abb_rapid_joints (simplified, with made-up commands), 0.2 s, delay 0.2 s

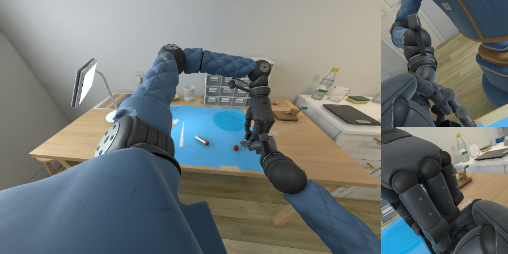R joints 83 -15 -88 79 -158 45 -56, 478 351 114, -15 83 -54, 98 17 0, 23, tips 18 26 124, 25 66 124, 6 65 124, -14 43 56. L joints -36 114 45 96 142 -79 -88, 479 353 154, 0 0 -100, 25 97 0, 24, tips 17 -18 124, 26 -74 125, 6 -44 75, -13 -40 67. Torso joints 201. Camera 152 84 472, 24 74 -62, 95 -31 0
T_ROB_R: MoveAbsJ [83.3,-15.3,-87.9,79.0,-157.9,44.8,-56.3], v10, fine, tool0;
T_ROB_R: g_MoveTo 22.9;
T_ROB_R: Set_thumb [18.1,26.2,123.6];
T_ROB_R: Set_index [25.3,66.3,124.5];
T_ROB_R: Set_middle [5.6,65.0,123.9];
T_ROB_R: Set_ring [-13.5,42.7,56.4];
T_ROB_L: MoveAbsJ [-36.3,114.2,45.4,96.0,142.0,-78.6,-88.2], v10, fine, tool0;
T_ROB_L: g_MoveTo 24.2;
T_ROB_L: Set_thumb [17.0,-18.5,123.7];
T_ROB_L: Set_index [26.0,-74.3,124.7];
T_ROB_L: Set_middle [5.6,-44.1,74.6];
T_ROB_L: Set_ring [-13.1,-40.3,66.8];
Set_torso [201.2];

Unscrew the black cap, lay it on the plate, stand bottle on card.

T_ROB_R: g_MoveTo 8.4;
T_ROB_R: Set_thumb [23.8,66.9,105.0];
T_ROB_R: Set_index [23.4,45.5,116.4];
T_ROB_R: Set_middle [5.6,46.9,115.8];
T_ROB_R: Set_ring [-13.5,42.8,56.4];
T_ROB_L: MoveAbsJ [-44.4,127.0,50.3,88.0,140.6,-98.9,-122.7], v300, fine, tool0;
T_ROB_L: Set_thumb [17.2,-18.8,123.7];
T_ROB_L: Set_index [26.3,-74.9,124.6];
T_ROB_L: Set_middle [5.6,-44.1,74.7];
T_ROB_L: Set_ring [-13.2,-40.5,66.7];
